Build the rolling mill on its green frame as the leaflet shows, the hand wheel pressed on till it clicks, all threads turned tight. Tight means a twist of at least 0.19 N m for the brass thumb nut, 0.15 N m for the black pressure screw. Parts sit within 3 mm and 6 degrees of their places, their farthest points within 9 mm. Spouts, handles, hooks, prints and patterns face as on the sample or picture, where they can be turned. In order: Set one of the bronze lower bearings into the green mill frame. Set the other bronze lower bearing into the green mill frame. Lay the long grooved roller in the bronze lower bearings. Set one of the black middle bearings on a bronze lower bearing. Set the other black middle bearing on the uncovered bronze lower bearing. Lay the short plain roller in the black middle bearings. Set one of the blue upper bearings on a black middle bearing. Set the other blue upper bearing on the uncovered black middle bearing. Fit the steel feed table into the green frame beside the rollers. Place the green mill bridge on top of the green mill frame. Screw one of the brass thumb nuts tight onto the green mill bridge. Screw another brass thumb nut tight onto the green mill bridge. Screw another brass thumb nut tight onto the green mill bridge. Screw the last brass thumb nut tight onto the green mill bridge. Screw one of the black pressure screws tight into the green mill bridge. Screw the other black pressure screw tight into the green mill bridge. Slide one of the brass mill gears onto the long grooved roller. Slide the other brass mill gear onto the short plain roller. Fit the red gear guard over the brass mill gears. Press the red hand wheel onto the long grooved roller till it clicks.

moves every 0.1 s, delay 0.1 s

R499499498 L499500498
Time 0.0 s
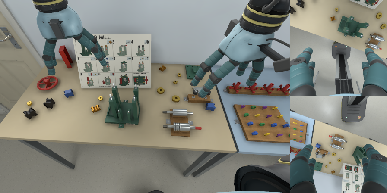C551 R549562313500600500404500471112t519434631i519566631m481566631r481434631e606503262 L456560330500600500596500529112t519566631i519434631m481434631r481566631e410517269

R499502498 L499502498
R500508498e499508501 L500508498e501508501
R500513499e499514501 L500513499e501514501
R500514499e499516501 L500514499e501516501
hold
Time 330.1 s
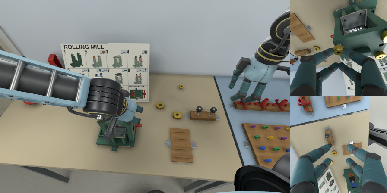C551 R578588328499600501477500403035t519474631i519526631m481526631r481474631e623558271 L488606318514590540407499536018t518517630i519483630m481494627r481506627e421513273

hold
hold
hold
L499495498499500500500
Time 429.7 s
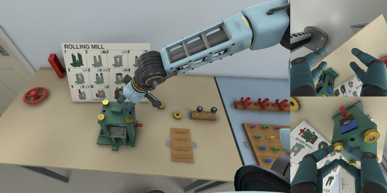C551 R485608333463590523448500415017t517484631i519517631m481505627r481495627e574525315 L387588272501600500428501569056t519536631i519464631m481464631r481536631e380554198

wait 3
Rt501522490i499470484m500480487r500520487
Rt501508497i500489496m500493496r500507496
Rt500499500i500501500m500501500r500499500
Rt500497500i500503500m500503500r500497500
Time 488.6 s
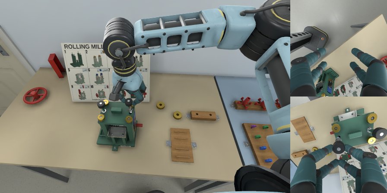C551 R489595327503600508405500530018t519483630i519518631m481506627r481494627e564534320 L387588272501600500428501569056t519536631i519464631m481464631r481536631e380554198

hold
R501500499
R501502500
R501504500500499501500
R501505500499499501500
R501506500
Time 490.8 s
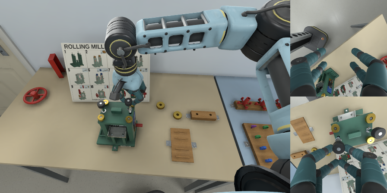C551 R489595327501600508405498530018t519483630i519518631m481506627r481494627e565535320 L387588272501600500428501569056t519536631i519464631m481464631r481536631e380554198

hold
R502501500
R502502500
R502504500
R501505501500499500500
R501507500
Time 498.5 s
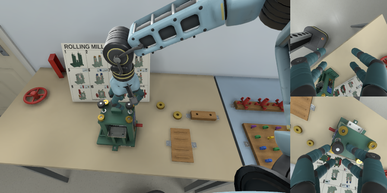C551 R485600327497600507408500460034t519474631i519524631m481517629r481482629e556513311 L387589272501600500428501569056t519536631i519464631m481464631r481536631e380554198

R498500497501476500500m500505501r500495501
R495499495501453501500t500501500r500497501
R494499491501434501500m500502501
R495500490501426501500
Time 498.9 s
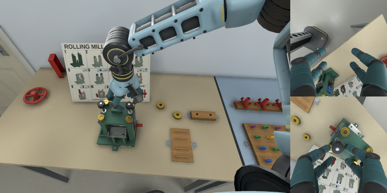C551 R484600326494600506424500435033t518475631i519525631m481523630r481476631e557515312 L387589272501600500428501569056t519536631i519464631m481464631r481536631e380554198

R497500489501423501500
R499500488501422501500
R501500488500422500500
R504500488500421500500e505517507
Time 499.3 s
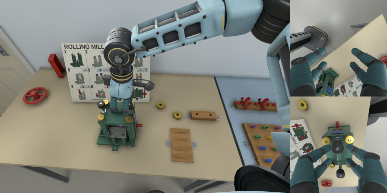C551 R483600323491600500498500400033t518475631i519525631m481524631r481476631e560521316 L387588272501600500428501569056t519536631i519464631m481464631r481536631e380554198

R506499489500421500500e504515506
R508499490500421501500e503514505
R510499491500422501500
R511500493500422501500
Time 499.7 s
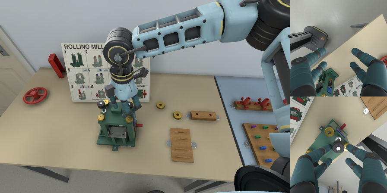C551 R484600319494600493574500433033t518475631i519525631m481524631r481476631e562526318 L387588272501600500428501569056t519536631i519464631m481464631r481536631e380554198

R513500496500421500500
R513500498500421500500
R513500501501421500500e500510503
R512500503500422500500e500507502
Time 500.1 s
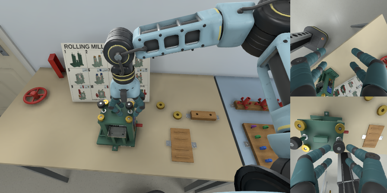C551 R488600318501600491599500513033t518475631i519525631m481524631r481476631e563531319 L387588272501600500428501569056t519536631i519464631m481464631r481536631e380554198

R511499505500422500500e500507502
R510500507500421500500e500507502
R508500509500421500500e500507502
R505500510500421500500e500504501
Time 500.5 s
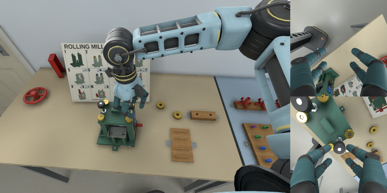C551 R491600320507600495555500584033t518475631i519525631m481524631r481476631e563533320 L387588272501600500428501569056t519536631i519464631m481464631r481536631e380554198

R503500511500422500500
R501500510500422500500
R498499510501421500500
R496499509501421500500
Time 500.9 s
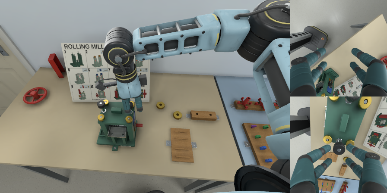C551 R492600324508600502473500596033t518475631i519525631m481524631r481476631e563535320 L387588272501600500428501569056t519536631i519464631m481464631r481536631e380554198

R494499508500421500500e501504501
R493500506500425500500t500505500i500493500m500494500r500505500e501504501
R494499504500445500500t500511500i500488500m500488500r500511500
Rt500507500i500494499m500494499r500506500
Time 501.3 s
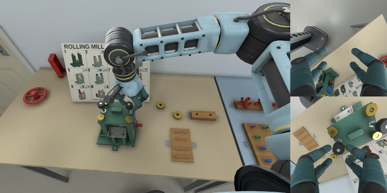C551 R489600327504600507410500544027t518478631i519522632m481522631r481478631e563537321 L387588272501600500428501569056t519536631i519464631m481464631r481536631e380554198

Rt500508497i500485494m500486495r500514495
Rt500521489i500467481m500470482r500530483
Rt500532480i500454464m500458467r500542467
Rt500533479i500454462r500534471
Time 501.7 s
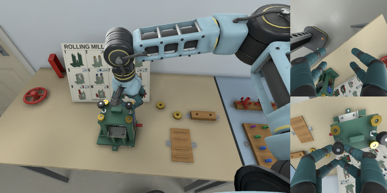C551 R488600327502600508404500527018t518482630i519516630m481505626r481495626e563537321 L387589272501600500428501569056t519536631i519464631m481464631r481536631e380554198

Rt500534479i500453462m500466472r500533472
Ri500453461r500533472
hold
Rm500467471
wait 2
R505499498500524500500
R508499496500548500500
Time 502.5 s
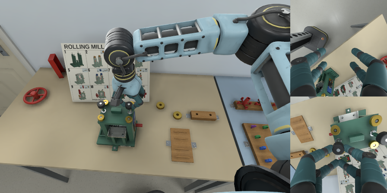C551 R488600327502600508404500527017t518483630i519516630m481504626r481495626e563537321 L387589272501600500428501569056t519536631i519464631m481464631r481536631e380554198

R509499493500567500500
R509499491500574500500e499495499
R508499489500577500500e499492498
R506499488500578500500
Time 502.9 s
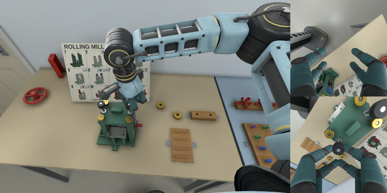C551 R491600325507600505443500582017t518483630i519516630m481504626r481495626e563536321 L387589271501600500428501569056t519536631i519464631m481464631r481536631e380554198

R504499487499578500500
R501499487499579500500
R499499487499579500500
R496499487499579500500e499494499
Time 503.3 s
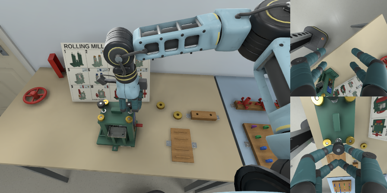C551 R492600321508600498525500597017t518483629i519516630m481504626r481495626e563534320 L387588271501600500428501569056t519536631i519464631m481464631r481536631e380554198

R494499488500578500500e499491498
R492499490500578500500
R491499492500578501500
R489499494499578501500
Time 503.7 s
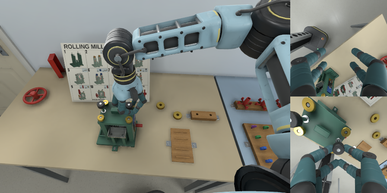C551 R489600319504600493590500544017t518483629i519516630m481504626r481495626e563532319 L387588271501600499428501569056t519536631i519464631m481464631r481536631e380554197

R489498497499579501500e499490497
R489498499499579501500
R489499502500579501500
R490499504500578500500
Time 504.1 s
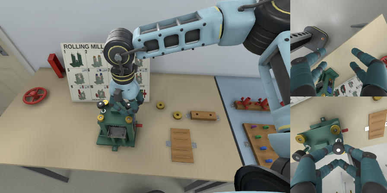C551 R486600318497600492592500460017t518483629i519516630m481504626r481495626e562529318 L387588271501600500428501569056t519536631i519464631m481464631r481536631e380554197

R492499506500578500500
R494498507500578501500e495483494
R496498509500579501500e494482493
R498498509500579501500e493480492
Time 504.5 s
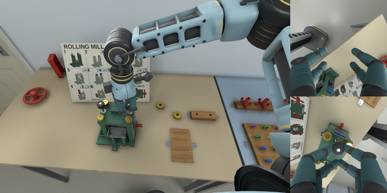C551 R483600321492600497530500405017t519483629i519516630m481504626r481495626e561525317 L387588271501600500428501569056t519536631i519464631m481464631r481536631e379554198

R501499510500579500500e491480491
R503499509500578500500
R505499508501579500500
R507498507501575500500t500527486i500461473m500473479r500527480
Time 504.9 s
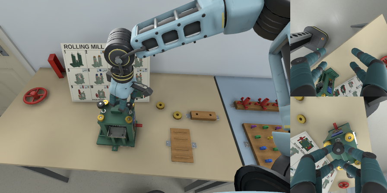C551 R484600325493600504448499415017t518483629i519516630m481504626r481495626e559519315 L387588271501600500428501569056t519536631i519464631m481464631r481536631e379554198

R506498504501555500500t500510497i500485494m500490495r500510495
Rt500499500i500501500m500501500r500499500
R502499501500514500500t500497500i500503500m500503500r500497500
R501499500t500496500i500505500m500505500r500496500
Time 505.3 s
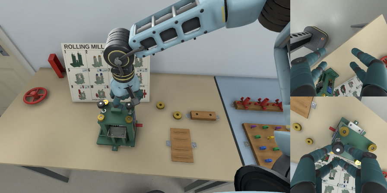C551 R485600327496600508410500456021t518480630i519517631m481506627r481493627e557514312 L387588272501600500428501569056t519536631i519464631m481464631r481536631e380554198

Rt500495500i500507500m500512502r500489502
Rt500494500i500505500m500514503r500488503
Rt500498501m500513504r500488504
R501500499500496500500t500501501r500492503
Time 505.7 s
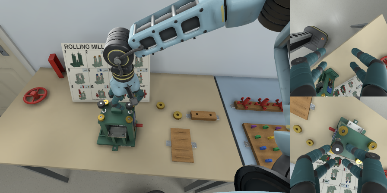C551 R485600327496600508409500459033t518474630i519523631m481517629r481483629e557514312 L387589272501600500428501569056t519536631i519464631m481464631r481536631e380554198

R498500497500476500500m500505502r500495502
R496500495500453500500t500501500m500503501r500497501
R495500493500435501500
R495499491501426501500
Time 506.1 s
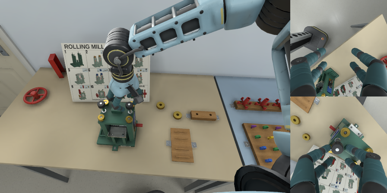C551 R484600326495600506425500434032t518476631i519524631m481523631r481477631e558516313 L387589272501600500428501569056t519536631i519464631m481464631r481536631e380554198

R496499489501423501500
R499499488501422501500e506517508
R501500487500421500500
R504500488500421500500
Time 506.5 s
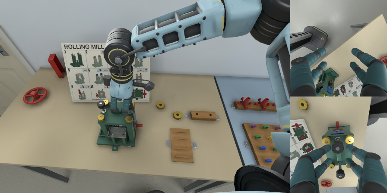C551 R483600323491600500498500400032t518476631i519524631m481524631r481476631e560522316 L387589272501600500428501569056t519536631i519464631m481464631r481536631e380554198

R506500489500421500500
R508500490500421501500
R510499492500421501500
R511499494500422501500e502513504
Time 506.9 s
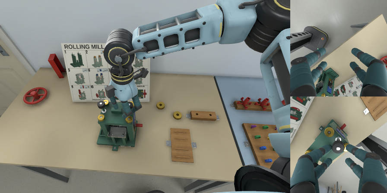C551 R484600319494600493575500434032t518476631i519524631m481524631r481476631e562527318 L387589272501600500428501569056t519536631i519464631m481464631r481536631e380554198

R512499496500422500500e500510503
R512500498500422500500e500508502
R513500500500421500500e500508502
R512500503500421500500
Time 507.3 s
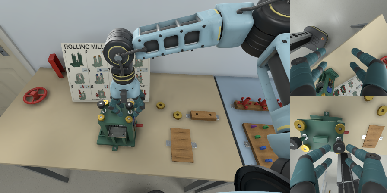C551 R488600318501600491599500513032t518476631i519524631m481524631r481476631e563531320 L387588272501600500428501569056t519536631i519464631m481464631r481536631e380554198

R512500505500421500500
R510500508500421500500
R508500509500421500500
R505499510500422501500e500504501
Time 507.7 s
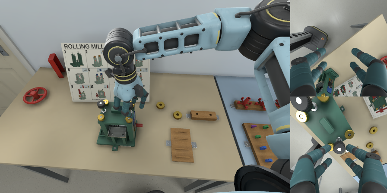C551 R491600320507600495554500584032t518476631i519524631m481524631r481476631e563534320 L387588272501600500428501569056t519536631i519464631m481464631r481536631e380554198

R503500510500422500500
R501499511501422500500
R498499510501421500500
R496499509501421500500
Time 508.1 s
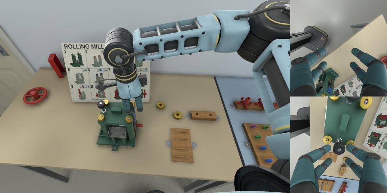C551 R492600324508600502472500596032t518476631i519524631m481524631r481476631e563535321 L387588272501600500428501569056t519536631i519464631m481464631r481536631e380554198

R494500508500421500500e500504501
R493500506500425500500t500506500i500495500m500494500r500506500
R494500504500445500500t500512500i500489500m500489500r500511500
Rt500506500i500494500m500494500r500506500
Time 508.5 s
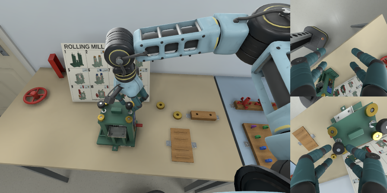C551 R489600327504600507410500543027t518479631i519522631m481522631r481478631e564537321 L387588272501600500428501569056t519536631i519464631m481464631r481536631e380554198

Rt500508497i500487496m500486495r500514495
Rt500521488i500469482m500470482r500530482
Rt500532479i500455466m500458466r500542466
R501499499t500533479i500455464m500466470r500534470
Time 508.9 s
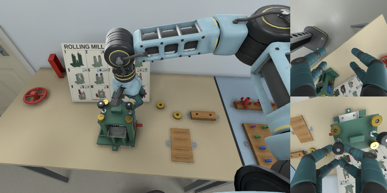C551 R488600327502600508403500526018t518482630i519517630m481505626r481495626e563538321 L387588272501600500428501569056t519536631i519464631m481464631r481536631e380554198

Rt500534479i500454463m500466471r500534471
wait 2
R504498498500523500500
R507498496500547500500
R509498493500567500500
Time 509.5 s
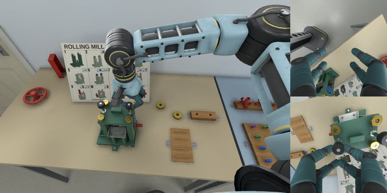C551 R489601327502600508405500530017t518483629i519516630m481505626r481495626e564538321 L387588272501600500428501569056t519536631i519464631m481464631r481536631e380554198

R509498491500575500500e498494499
R508498489500577500500e498494499
R506498488499578500500e499492498
R503498487499579500500
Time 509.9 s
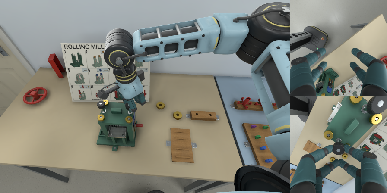C551 R491601325507600505451500587017t518483629i519516630m481505626r481495626e563536320 L387589271501600500428501569056t519536631i519464631m481464631r481536631e380554198

R501498487499579500500
R498498487500579500500
R496498487500578500500
R494499488500578501500e500495499
